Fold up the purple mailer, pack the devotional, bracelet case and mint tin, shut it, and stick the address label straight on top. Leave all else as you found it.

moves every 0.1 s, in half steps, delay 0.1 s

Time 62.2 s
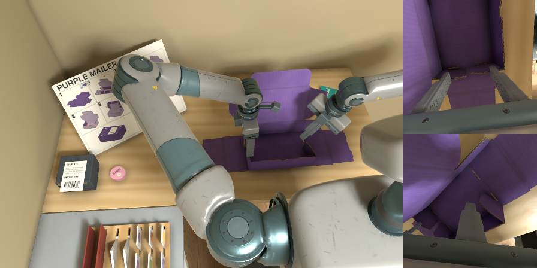C556 R583744417463593506570532436000e689654397 L531749410507600498509498400086e454644389

R570496555519454529500
R566500556515460525500
R562504554511462524500e548554452
R556508562511462522500e529582461
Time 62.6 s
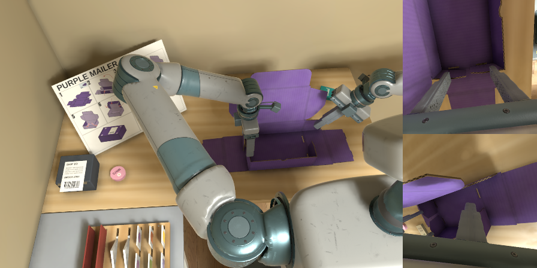C556 R595743427446584502577550461000e703658386 L531749410507600498509498400086e454643389

R545520580517454521500e499598484
R525538587523450517500e466592511
R492568562526454511500e447580526
R469582521528464505500e455564520
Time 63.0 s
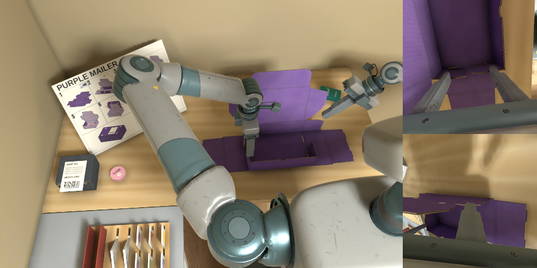C556 R603748441436577494577563489000e700674385 L531749410507600498509497400086e454643389

R469566477534478499500e494536494
R482536447538488497500e529508471
R489512428540494493500
R489502422538498491500
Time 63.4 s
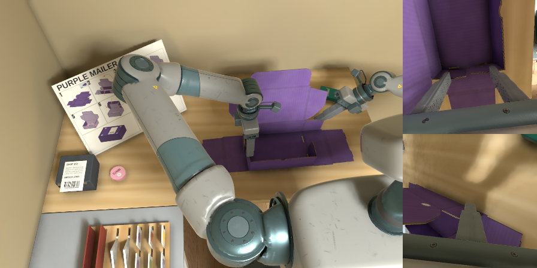C556 R599758439437577499577563510000e700679384 L531749410507600498509498400086e454643389

R473500425531502485500
R454498436523504479500
R436496454517506473500
R419496477511510462500
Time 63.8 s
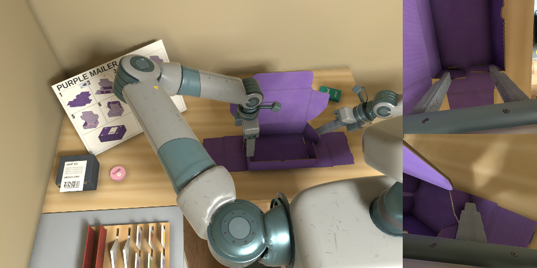C556 R594759425445582516583551522000e703677382 L531749410507600498509497400086e454644389

R410496501506514456500
R415496523504514454500
R431496537504512458500
R455498538503510466500
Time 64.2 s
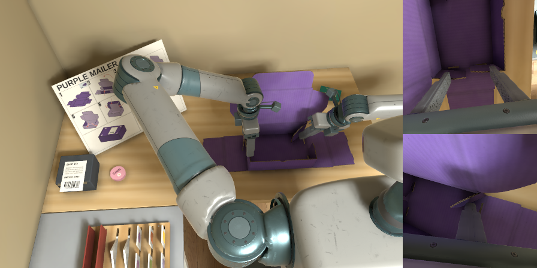C556 R581759424466591523594530518000e685679395 L531749410507600498509497400086e454644389

R473498529503508476500
R489498518
R498496504500502494500
R503486474490500496500
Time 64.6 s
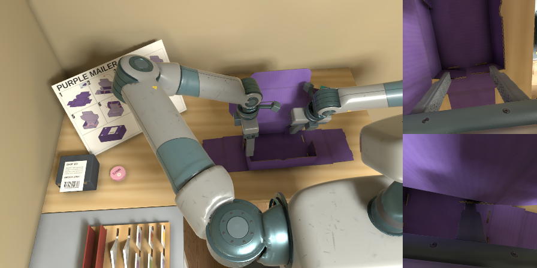C556 R574758430483595525598514513000e668677404 L531749410507600498510498401087e454643389

R506470446478500495500
R516436433470500493500
R534410435468500491500
R566422456472500491500
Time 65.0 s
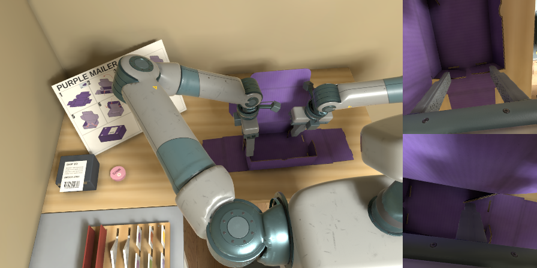C556 R576751421487598513599512511000e669671406 L531749410507600498510497401086e454643389

R595454475478500493513
R616488492484500495500
R620504498490500496515
R616522502494500496500
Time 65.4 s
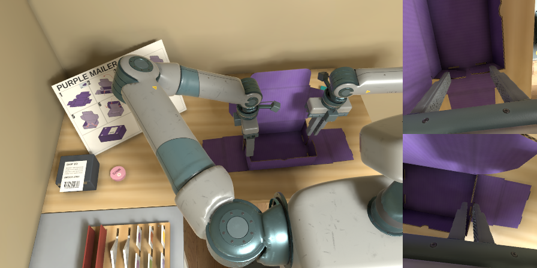C556 R593744417491600501599509510026e684666399 L531749410507600498510497401086e454644388

R610536506496500496517e572502451
R602548510498500496500e564506452
R594556509500500496510
R580566505
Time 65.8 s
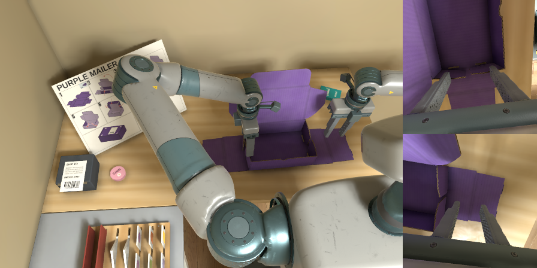C556 R610749418492600499599508510045e694666392 L531749410507600498510497401086e454643389

R564568504
R538550501
R516524501
hold
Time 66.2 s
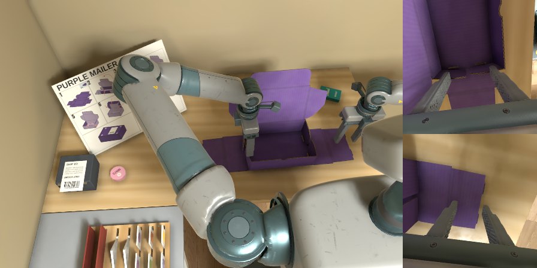C556 R623761419493600499599507510055e701670385 L531749410507600498510497401086e454643389

hold
hold
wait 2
R496498500
hold
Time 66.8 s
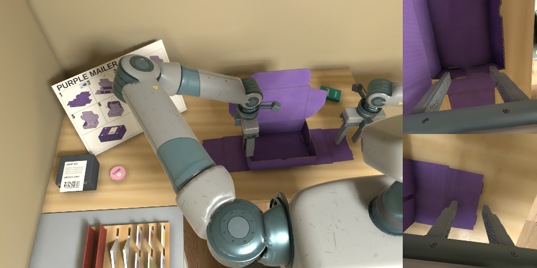C556 R623761419494600499599506510055e701670385 L531749410507600498510497401086e454643389

hold
R498498498
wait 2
R500518500
R498536500
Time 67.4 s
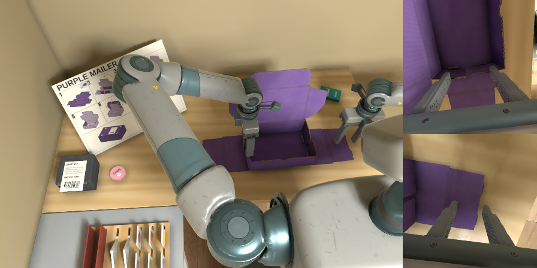C556 R623761419494600499599506510055e701671386 L531749410507600498510497401086e454643389

R494540498500500498500
R490528498
R484512497
R482504497
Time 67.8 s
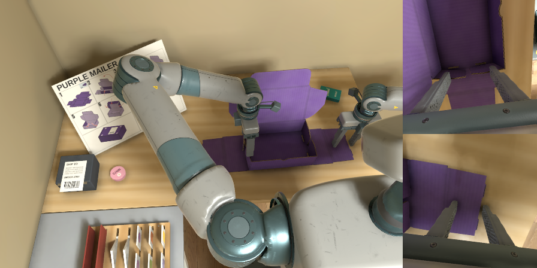C556 R622767420495600499599505510056e699674387 L531749410507600498510497401086e454643389

R482494497
R488480498
R488460498
R484444497
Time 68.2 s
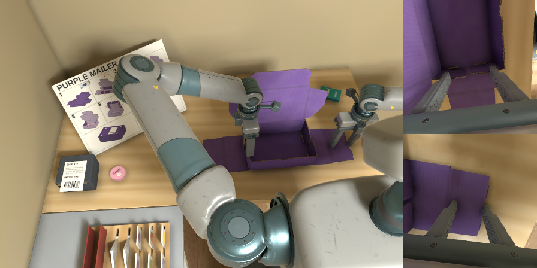C556 R621766419495600499599505510056e698673388 L531749410507600498510497401086e454643389

R478438497
R474440497e496470512
R466446495
R462454495
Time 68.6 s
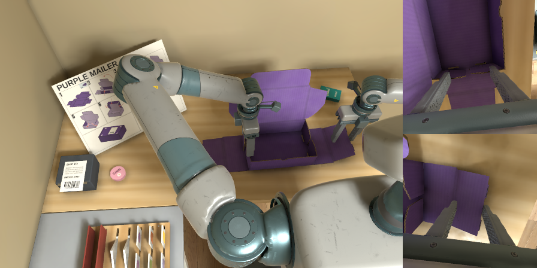C556 R618755419495600499599505510056e697668390 L531749410507600498510497401086e454644389

R462464495500500506500
R466476495500500508487
R470484495500500508500
R472490495500500508500
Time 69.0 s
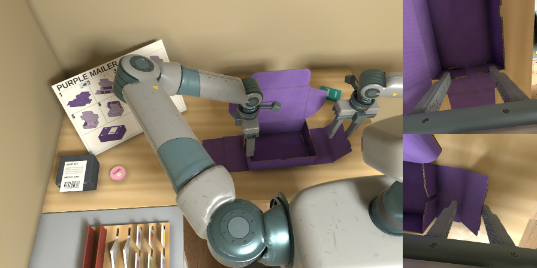C556 R613750419494600499599506509046e696666391 L531749410507600498510497401086e454644389

hold
R488498498
hold
R494500498500498502486
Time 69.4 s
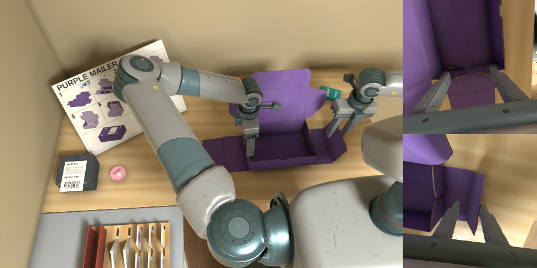C556 R610748418491600499599509509044e695666392 L531749410507600498510497401086e454644389

hold
hold
R496504498500500502500
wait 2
R526498503498500512500
